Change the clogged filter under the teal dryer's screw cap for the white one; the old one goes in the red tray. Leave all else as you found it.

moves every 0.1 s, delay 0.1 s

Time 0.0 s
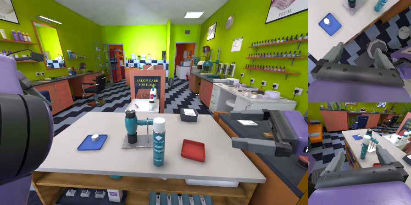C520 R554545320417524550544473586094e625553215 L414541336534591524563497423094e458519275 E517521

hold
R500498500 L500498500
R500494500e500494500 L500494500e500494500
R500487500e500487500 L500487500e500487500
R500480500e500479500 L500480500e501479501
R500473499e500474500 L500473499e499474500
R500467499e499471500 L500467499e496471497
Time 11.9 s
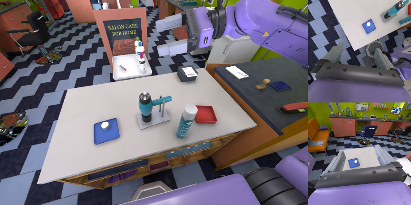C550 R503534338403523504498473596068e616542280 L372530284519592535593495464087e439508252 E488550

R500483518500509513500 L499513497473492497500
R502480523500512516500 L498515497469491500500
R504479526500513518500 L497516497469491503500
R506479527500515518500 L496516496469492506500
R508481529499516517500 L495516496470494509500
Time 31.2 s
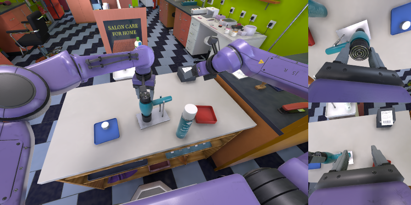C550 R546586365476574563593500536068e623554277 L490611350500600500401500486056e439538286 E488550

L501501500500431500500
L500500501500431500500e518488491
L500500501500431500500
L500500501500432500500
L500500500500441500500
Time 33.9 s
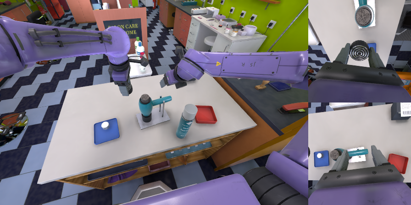C550 R513594357479580555593499537068e601536293 L464592347496598517499517402056e435514263 E488550

R440519483495499498500 L436482489511499504500e468483461
R445518484495499498500 L436482489511499504500e469486460
R455516487496499499500 L436482489512500504500e469490460
R467512491 L436482489512500504500e469493460
R481507495 L437482490512500504500e468497460
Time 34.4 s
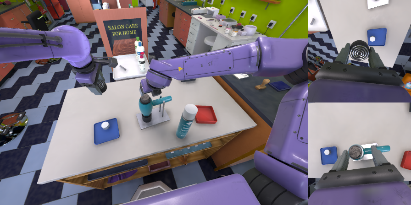C550 R492601351480584550592499538068e581531302 L438585342491594534497534406056e421509246 E488550

L438481490512500504500e452507463
L440482490511500504500e434522466
L443483490511500503500e423536470
L452487492509499503500e434538477
L463490495507499502500e453533484
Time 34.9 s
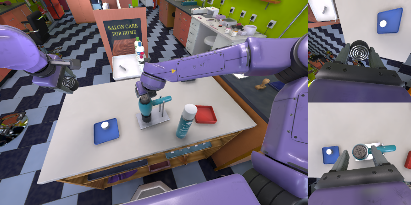C550 R490602350479584550592500538068e579531303 L413577338487587549495548413056e396518232 E488550

L479495498e474520492
hold
L500499500
hold
hold
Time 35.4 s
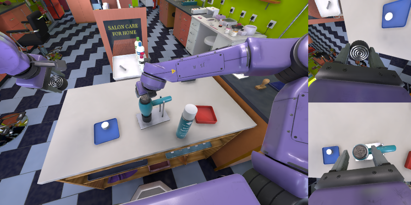C550 R490602350479584550592500538068e579531303 L408576338486585551495551414056e389523230 E488550

hold
hold
R500504501500500500493
R500509502 L501499500
R498517504
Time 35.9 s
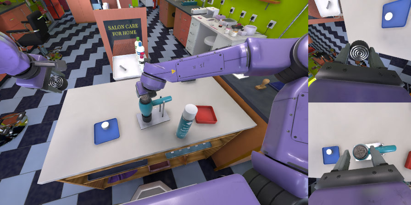C550 R490603351479584550592500538061e579532304 L408576338486585551495551414056e389523230 E488550

R496521505
R496521505
R497517504
R499510502500500500497
R500505501500500500497
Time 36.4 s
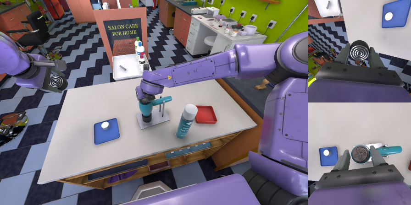C550 R489611352479584550592500538058e576535306 L408576338486585551495551414056e390523230 E488550

hold
R500500500500500500493
hold
R500500500500500500493
hold
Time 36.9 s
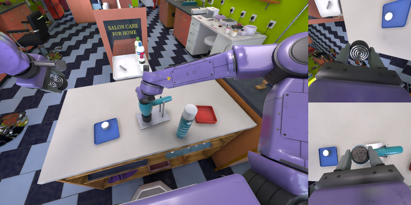C550 R489611352480584550592500538044e576535307 L408576338486585551495551414056e390523230 E488550

R500500500500500500493
hold
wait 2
R500499499501500496493
R499498499503500491504
R498497499506500486500
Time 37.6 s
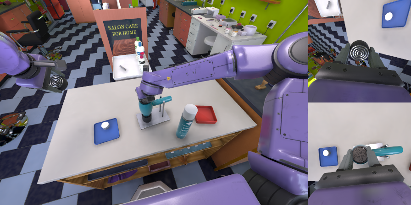C550 R488611352481585550592498538042e574534306 L408576338486585551495551414056e389523230 E488550

R497497498507500483500
R496496498508500483500
R496496498507500483500
R498495499506500487500
R499494499504500492500
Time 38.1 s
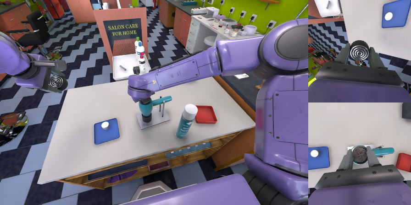C550 R487610352500582558589473537042e560528303 L408576338486585551495551414056e390523230 E488550

R500492500501500498500
R501490500498500504500
R503490501495500511500
R504491502493500516500
R505493502492500521500
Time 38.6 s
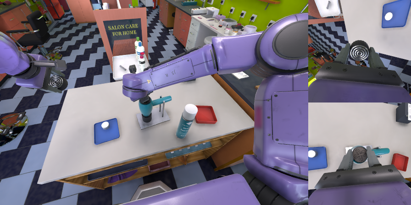C550 R488606352497583556590478537042e565528303 L408576338486585551495551414056e390523230 E488550

R505494502491500521500
R503496501493500516500
hold
hold
hold
